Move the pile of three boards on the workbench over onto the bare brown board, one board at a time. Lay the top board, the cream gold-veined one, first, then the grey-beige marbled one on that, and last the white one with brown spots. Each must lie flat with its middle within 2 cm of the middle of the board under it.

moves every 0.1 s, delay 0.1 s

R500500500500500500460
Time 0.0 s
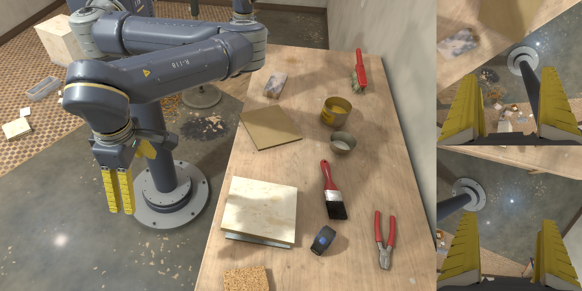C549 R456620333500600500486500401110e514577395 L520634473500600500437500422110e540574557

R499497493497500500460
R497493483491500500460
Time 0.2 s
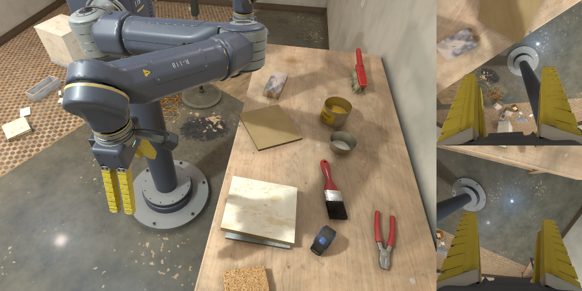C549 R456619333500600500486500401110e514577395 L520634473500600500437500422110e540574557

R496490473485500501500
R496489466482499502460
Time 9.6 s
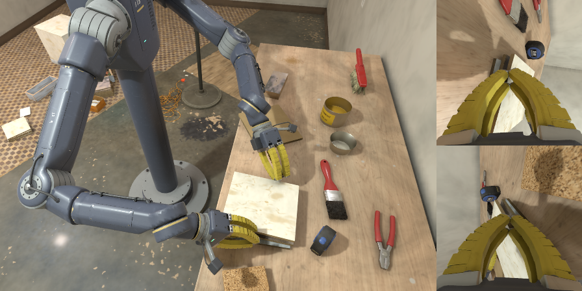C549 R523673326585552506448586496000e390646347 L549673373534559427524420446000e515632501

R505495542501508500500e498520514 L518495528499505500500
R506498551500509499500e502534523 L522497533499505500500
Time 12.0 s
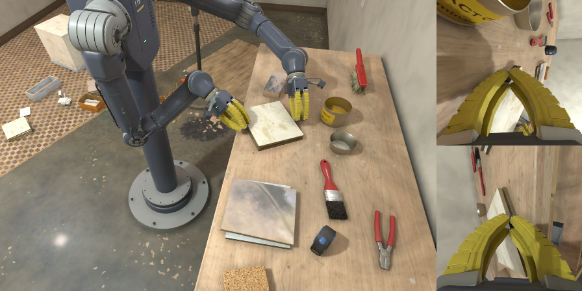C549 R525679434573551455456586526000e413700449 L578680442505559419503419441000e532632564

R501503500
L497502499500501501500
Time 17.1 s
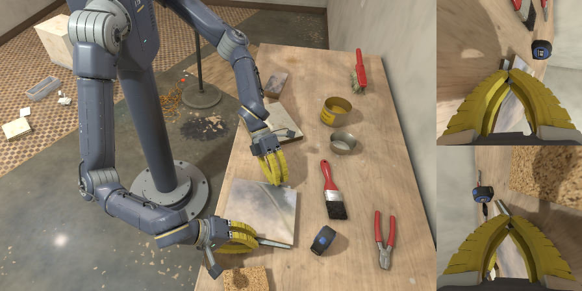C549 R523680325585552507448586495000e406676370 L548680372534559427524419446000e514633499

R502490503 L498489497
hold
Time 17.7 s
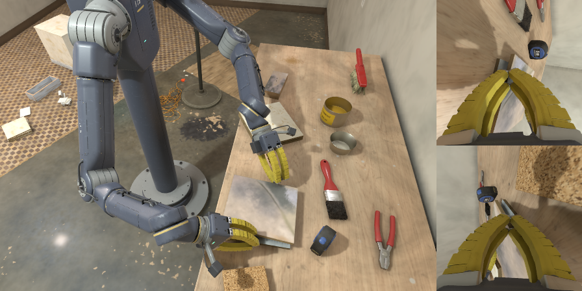C549 R523677325585552507448585495000e406675369 L548677372534559427524419446000e515631500

hold
Re498498498
Re492492492 L497499497
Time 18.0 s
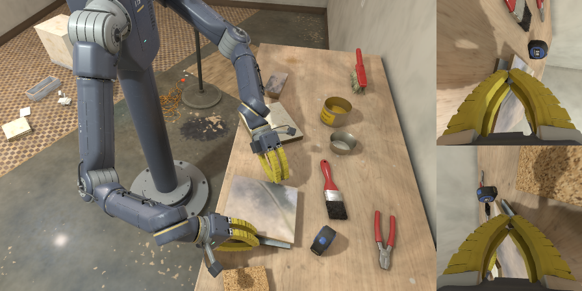C549 R523677325585552507448586495000e406675369 L548677372534559427524419446000e515631500

Re487488487
R501498503e486486486 L497498497
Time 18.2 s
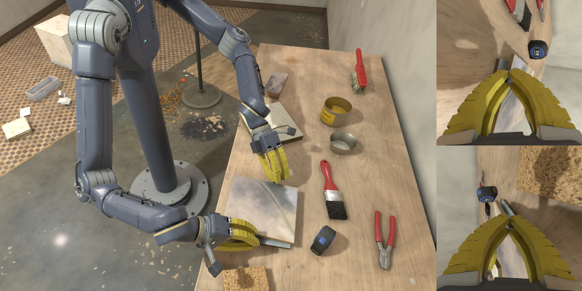C549 R523677325585552507448586495000e405673367 L548677372534559427524419446000e515631500

R502492506e490490490 L499491500
R502486512501502499500 L502485504499501500500
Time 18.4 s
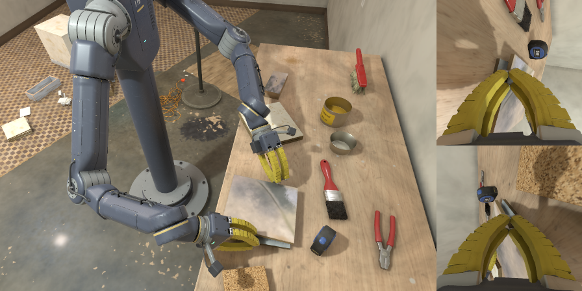C549 R523676325585552507448585495000e402670364 L548677372534559427524419446000e515631500

R504485526501505499500 L510484515499503500500
R505490540501507500500e496514516 L517489525499504500500
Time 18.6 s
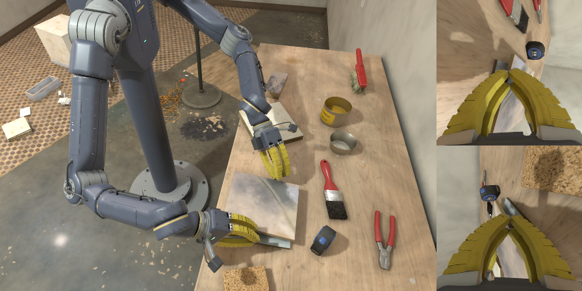C549 R523673327586552505449586496000e401669363 L549674374533559427524419446000e517630501

R506495551501508500500e500522525 L522494533499505501500
R506497554501509499500e504527532 L523497535499506501500
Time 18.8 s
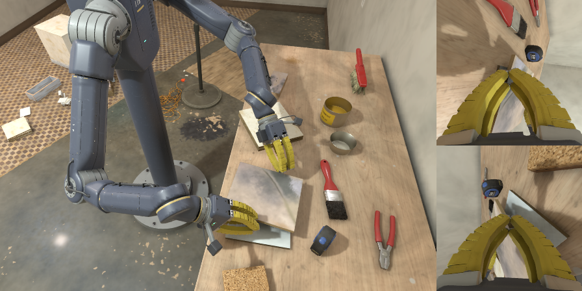C549 R524672336585552501448585499000e399671366 L554672380532559426522419445000e521628507

R505499556501509499500e508529537 L522498535499506501500
R505499556501509499500e512530542 L520499535500506500500
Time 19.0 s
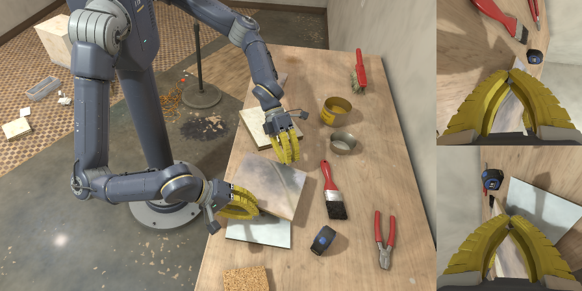C549 R524672344585552497448585501000e400676372 L557672386529559425521419445000e525627515

R504499556501510499500e516530546 L518498535500506500500
R504499556501510499500e519529549 L517498534499506501500
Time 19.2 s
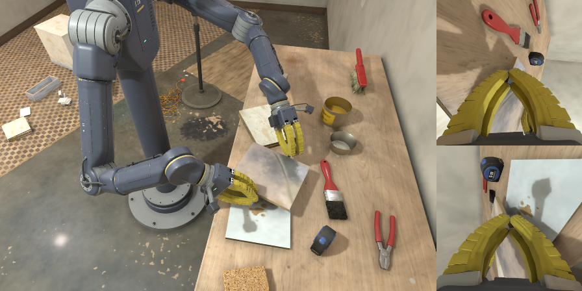C549 R525672357585552490449586506000e402682380 L563672395526559423517419444000e529626522

R503499556500509500500e521528554 L515499534499506501500e510497533
R503499556500509500500e523526558 L514499533499506501500e508498531
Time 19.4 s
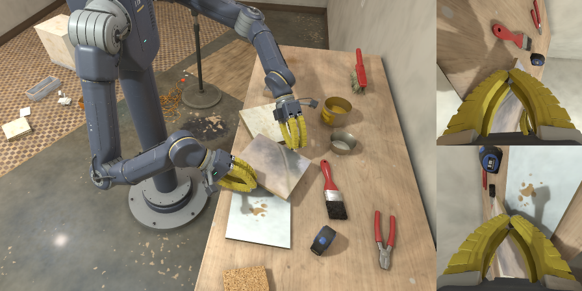C549 R526672368584552484449586509000e405688389 L567672402522559422516419443000e532624529

R503499556501509499500e523523564 L512499533500506501500
R503499556501509499500e522519568 L511498532500506501500
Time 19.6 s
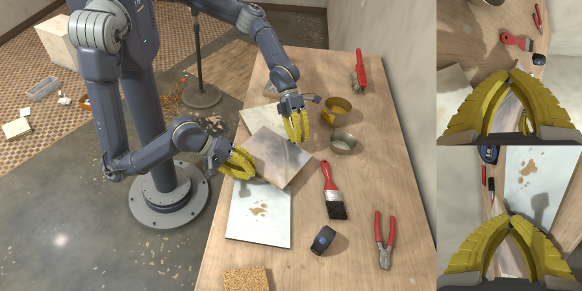C549 R526672379583552478450586512000e409693401 L570672409519559421514419443000e533624536

R501499556501509499500 L508498531500506500500
R501499556501509499500 L507499531499505500500
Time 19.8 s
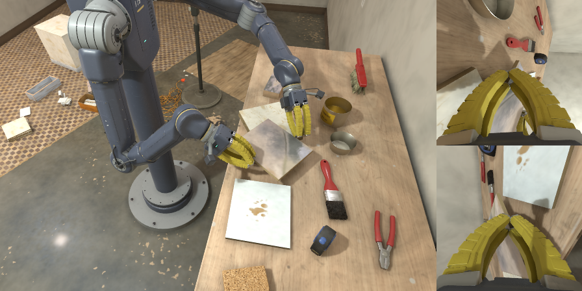C549 R526672387582552474450586514000e413697414 L572672414517559421512419442000e535623542

R501499555501508500500e513505572 L506499531499505501500
R502499555501508500500e509501568 L505500531499506501500
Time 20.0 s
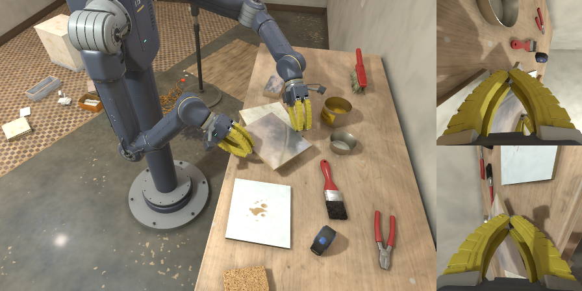C549 R526672401580552468452586518000e416700429 L575672423514559420509419442000e536623548

R501499555501509499500e504497566 L503499531500506501500
R500500555500509499500e499495553 L502500531500505501500
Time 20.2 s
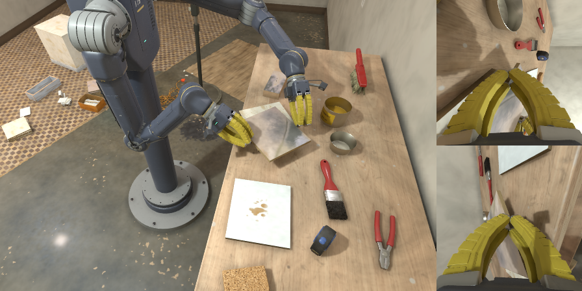C549 R525671412578552464453586521000e418700443 L576672429511559420507419442000e536623553

R500502551500508499500e497496530 L500501527500505501500
R500505544500507500500e496498512 L499505524500505501500
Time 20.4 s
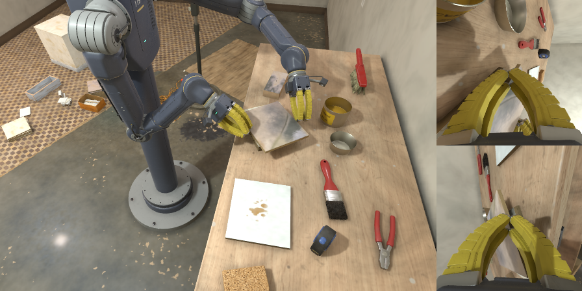C549 R525672423575552459454586524000e418699454 L577672435509559420505419441000e536624559

R501509532501505499500e495499504 L498509517
R502513520501503499500 L497513511500502501500
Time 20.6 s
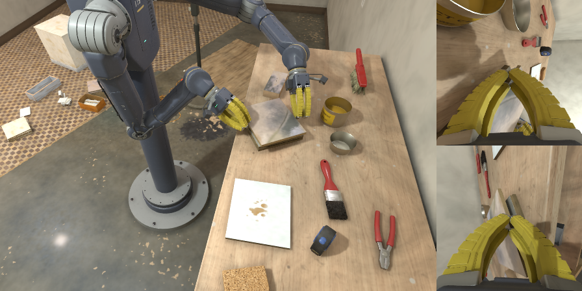C549 R525672429574552456455586525000e416699457 L577673439506559419503419441000e535625563

R502513509 L497514504
R502511504 L497511500
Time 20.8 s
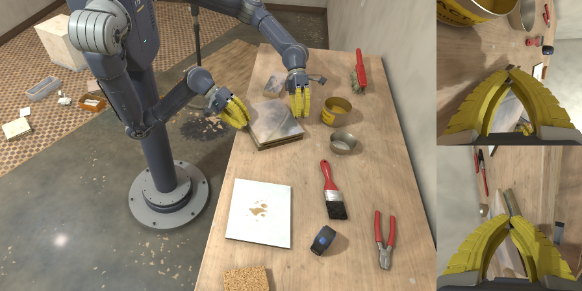C549 R525676434573552455456586527000e415699458 L578676442505559419503419441000e534627565

R502507501 L496506499
hold
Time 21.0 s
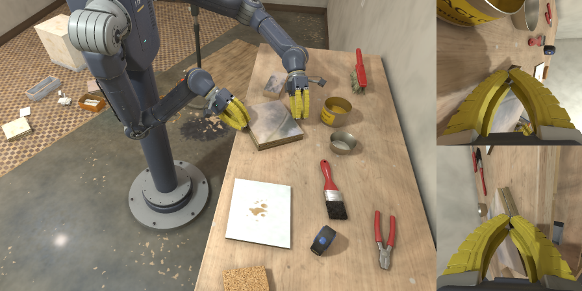C549 R525678434573552455456586527000e413699458 L578678442505559419503419441000e534628564

R502500500
hold
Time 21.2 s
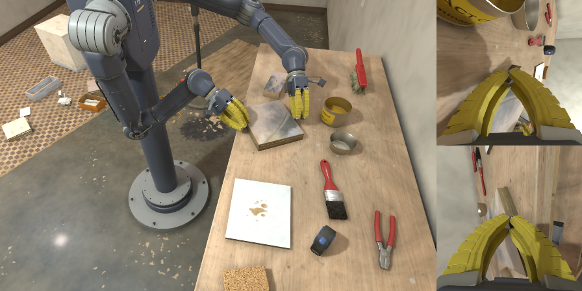C549 R525678434573552455456586527000e412699457 L578678442505559419503419441000e534628565

R501500500 L497502500
R497500499 L502502501
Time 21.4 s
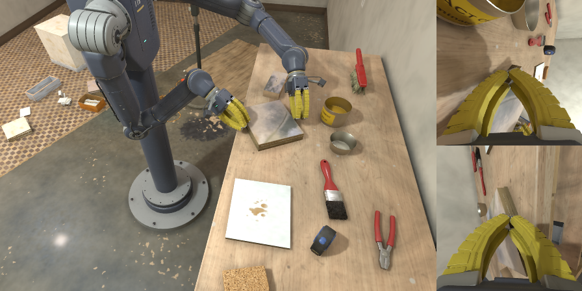C549 R525678434573552455456586527000e412699457 L578678442505559419503419441000e534628565

R493497497 L506499501
R494488494500500500500e503500499 L505489499
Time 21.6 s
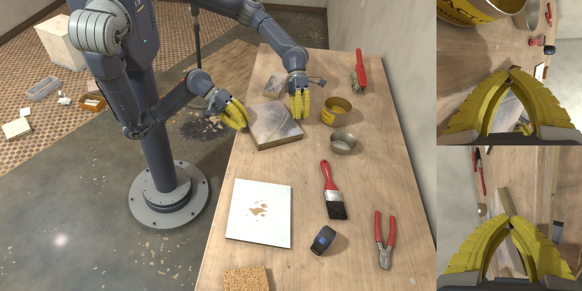C549 R524678434573551455456586527000e412699457 L578678442505559419503419441000e534628564

R498479489500499500500e514500498 L500478495500499500500
R504480473500496500500e519502483 L494480486500497500500
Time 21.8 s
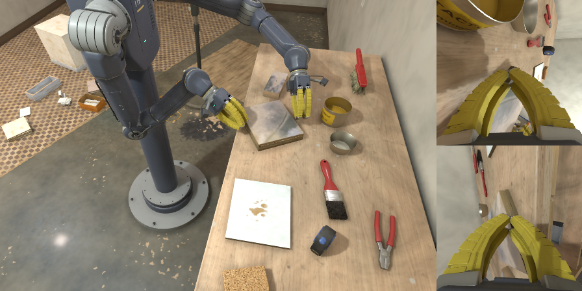C549 R523675433573551455456586527000e412699457 L579675442505559419503419441000e534628564

R507488457500493500500e517504464 L489487476500496500500
R508495446500492500500e511504447 L485496470500495500500
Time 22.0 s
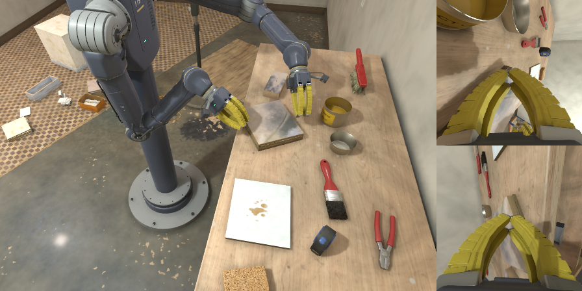C549 R524671427575551458455586526000e416699455 L578671439507559420505419441000e535624563

R508498445500492500500e506502439 L485497469499494500500
R508499445500492500500e501498434 L485500471500494500500
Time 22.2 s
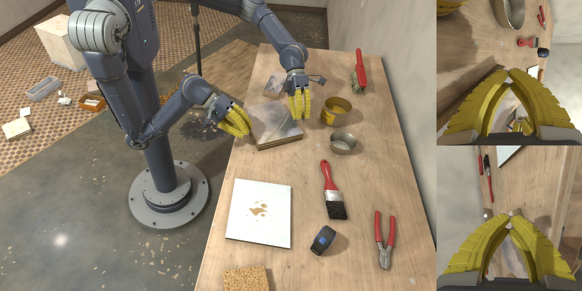C549 R525670415577552462454586523000e418700445 L575670432510559420507419441000e536622559

R507500445500491500500e495494431 L485500469500494500500
R505500444500491500500e489489428 L485500469500494500500
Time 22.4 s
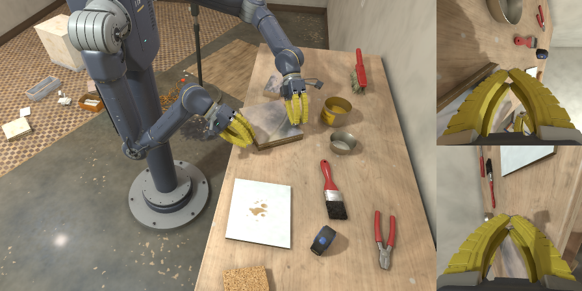C549 R527670404579552467452586520000e419700431 L572670426513559420509419442000e536622555

R503500445500491500500e484484428 L485500470500494500500
R502500445500491500500e479480430 L485500469500494500500
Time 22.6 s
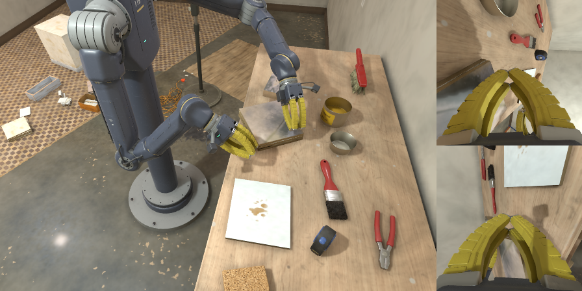C549 R528670396580552471452586518000e417698417 L569670421516559421511419442000e536621550

R500500445500491500500e476475434 L485500469500494500500
R498500445500491500500 L485500469500494500500
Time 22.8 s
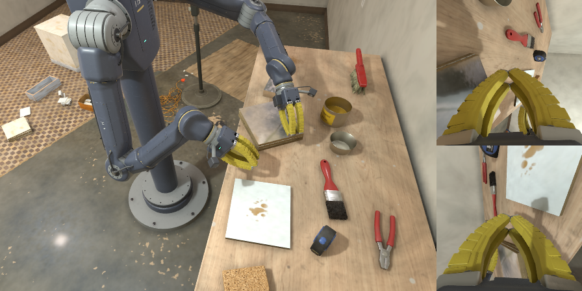C549 R528670381582552477450586514000e413694402 L565670413520559421514419443000e535622545

R496500445500491500500 L485500469500494500500
R495501445500491500500 L484500469500494500500
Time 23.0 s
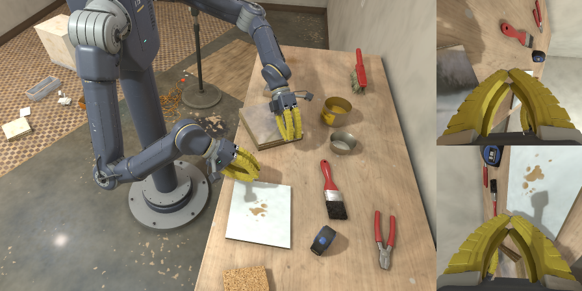C549 R528670373583552481449586511000e408688389 L563670409522559422516419443000e534624539

R494500445500491500500 L485500469500494500500
R494500445500491499500 L485501469500493500500
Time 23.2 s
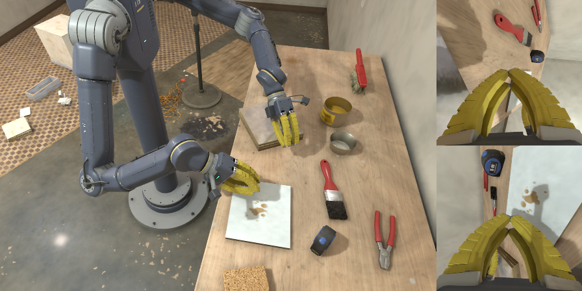C549 R527670359585552488449585507000e402682379 L559670401526559423519419444000e532626533

R493500445500491499500 L484500468500493500500
R493501445500491500500e488467467 L484500469500494500500
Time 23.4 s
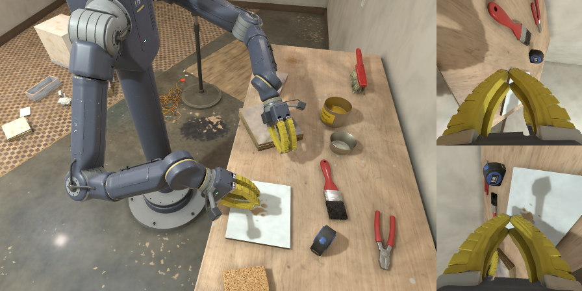C549 R526670348586551494449586504000e398674369 L556670394529559425522419445000e530628526

R494501445500492500500e495470471 L485501469500494499500
R494505447500492500500e501476478 L486506470500494499500
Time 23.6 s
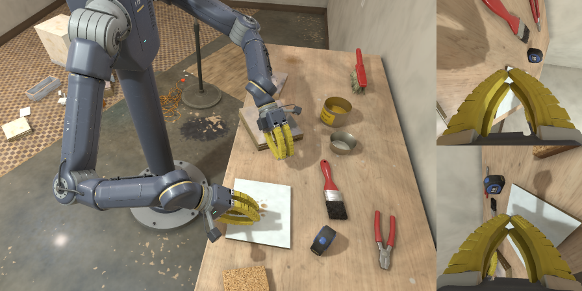C549 R524670336586552499448586501000e395667362 L553670388532559426524419446000e527629519

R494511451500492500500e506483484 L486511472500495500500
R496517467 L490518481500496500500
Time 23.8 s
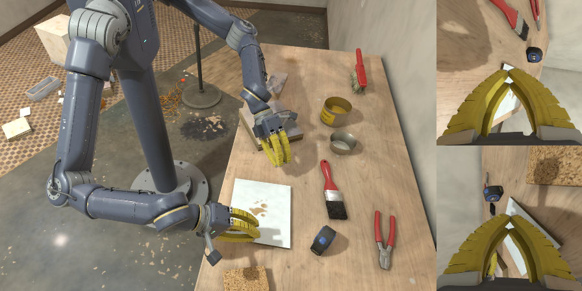C549 R523672325586551504449586498000e395661357 L550672382536559427526419447000e523630512

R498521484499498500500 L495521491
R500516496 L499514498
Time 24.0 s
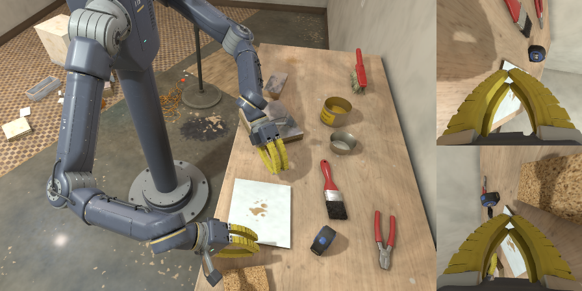C549 R522675319586551507449586497000e397660355 L548676378537559428527419448000e519632507

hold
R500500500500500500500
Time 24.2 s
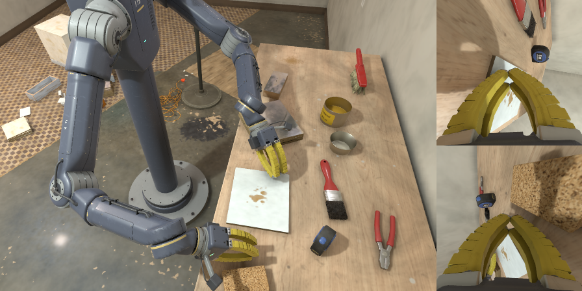C549 R522678318586551507449586496000e397661356 L548678378538559428527419448000e518634506

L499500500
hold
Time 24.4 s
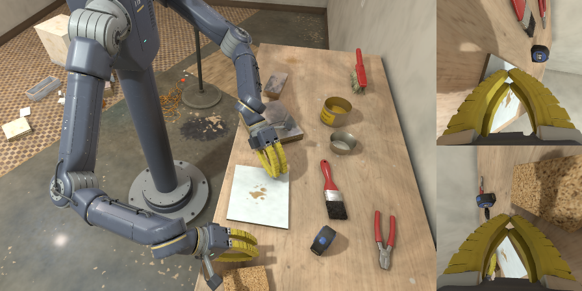C549 R522678318586551507449586496000e397661356 L548678378538559428527419448000e518634506

R502500502 L499500501
R508500506500499500500 L495499508501499501500
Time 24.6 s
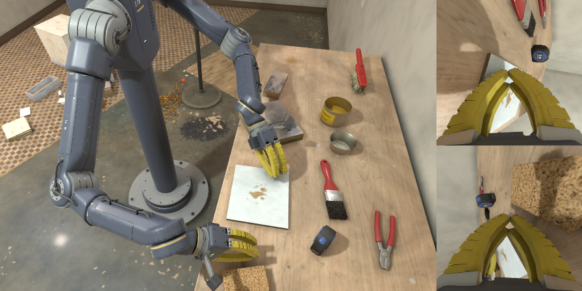C549 R522678318586551507449586496000e397661356 L548678378538559428527419448000e518634506

R515500512500498500500 L488500517502498502500e513488513
R524499520500498500500 L479500527504497502500e523469517
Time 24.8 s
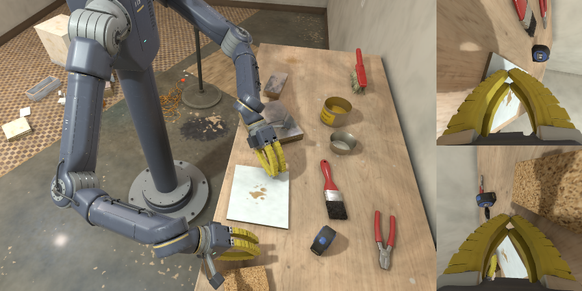C549 R524678320586551508449586495000e398661356 L546678380538560429528420447000e518634507

R530499526500497500500 L475501534506497503500e526457517
R528500524500497500500 L477501532506498503500e521461513
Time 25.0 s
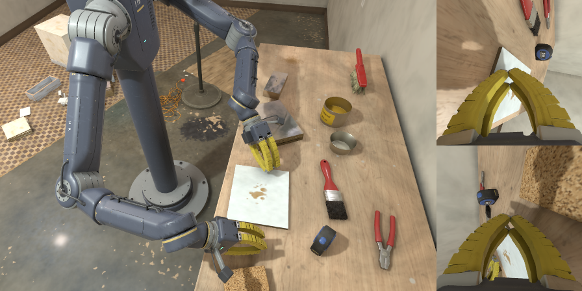C549 R530678324585551509449586495000e401662356 L541678386539562432530421446000e522629510

R521501518 L483502525505498503500e513471509
R511501509500499500500 L490502514e507484504
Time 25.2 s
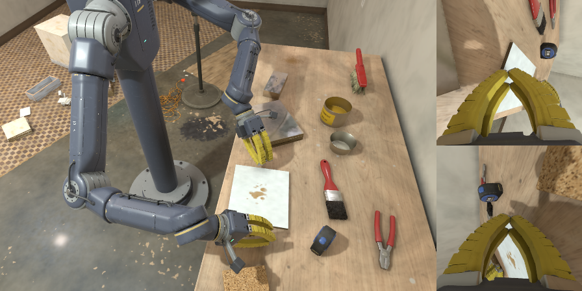C549 R535678329585551511449586493000e406663356 L537678392539565434532424444000e527621513

hold
R500500500
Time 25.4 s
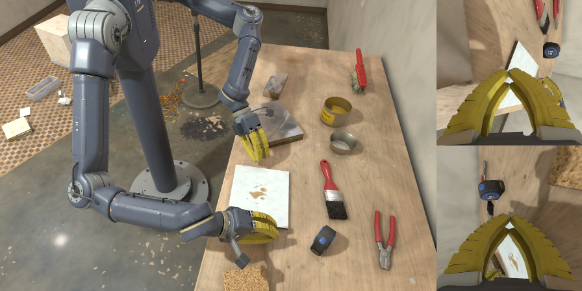C549 R537678331585551511449586493000e408663357 L535679394538566436534425443000e529618514

hold
hold
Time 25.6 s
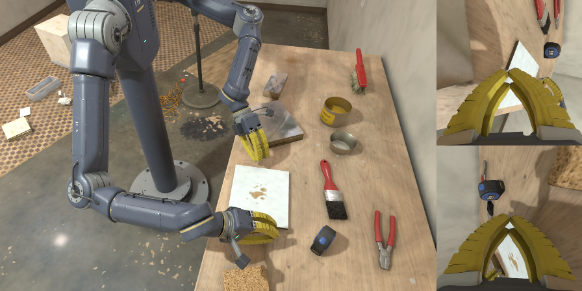C549 R537678331585551512449586493000e408663357 L535679394538567436534425443000e529618514

R500505500 L500504500e500498498
R500510501 L500509499e499497496
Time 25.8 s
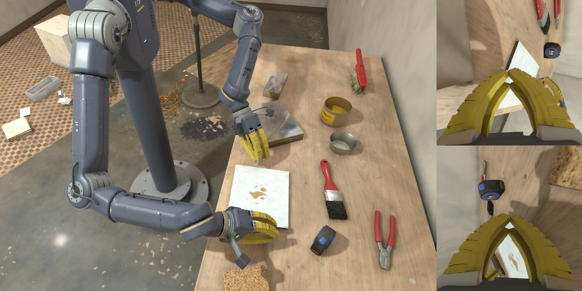C549 R537678331585551512449586493000e408663357 L536679394538567436534425443000e529617514

R500513502 L500513499e498496494
R500512502 L499513499e498496493
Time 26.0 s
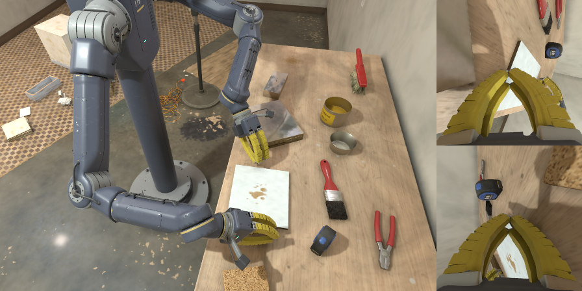C549 R537681331585551512449586493000e409664357 L536681394538567436534425443000e528617514

R500508503 L500508497e498496493
R501504505 L500503494
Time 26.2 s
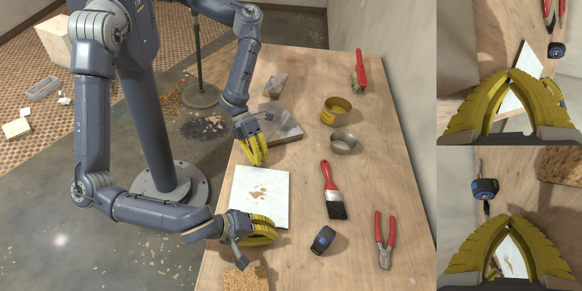C549 R537683331585551512449586493000e409665359 L535684394538567436534425443000e528616512

R501501507 L499500494
R500500507 L499500494
